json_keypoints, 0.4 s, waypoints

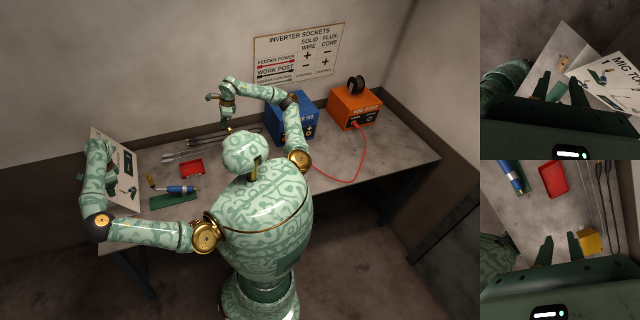R 501 -181 1129, 11 18 -98, 84 -55 -1, 28. L 500 394 1122, -1 19 -98, 100 -1 -1, 37. Base. Camera -356 419 2020, 52 -42 -74, -65 -76 -3
{"right": {"points": [488.6, -202.6, 1245.9, 481.3, -167.6, 1128.9, 521.3, -193.6, 1128.4]}, "left": {"points": [500.8, 371.7, 1239.6, 528.4, 393.8, 1121.4, 471.7, 394.2, 1121.9]}, "base": [0.0, 0.0, 0.000]}

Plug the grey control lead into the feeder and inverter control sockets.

{"right": {"points": [488.9, -201.4, 1246.2, 481.5, -166.5, 1129.1, 521.5, -192.6, 1128.6]}, "left": {"points": [501.0, 373.0, 1239.3, 528.6, 394.8, 1121.1, 471.8, 395.2, 1121.6]}, "base": [33.5, 55.3, 0.052]}
